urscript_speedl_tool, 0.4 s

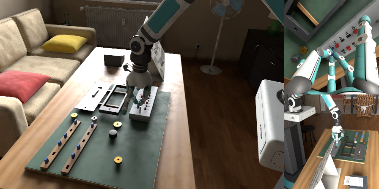R 12 515 770, 0 100 0, 96 0 -29, 3, tips 0 -9 146, 100 -33 140, 6 8 147, -6 8 147, -90 -29 145. Base. Camera 591, 3 53 85, 100 -5 0

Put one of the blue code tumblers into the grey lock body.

speedl(in_tool([0.000, 0.001, 0.025, 0.00, 0.00, 0.02]), a=5)
rq_move(255)
set_thumb([0.000, 0.000, 0.000])
set_index([0.000, 0.000, 0.000])
set_middle([0.000, 0.003, 0.003])
set_ring([0.000, 0.000, 0.000])
set_little([0.000, 0.000, 0.000])
set_base([0.000, 0.000, 0.000])
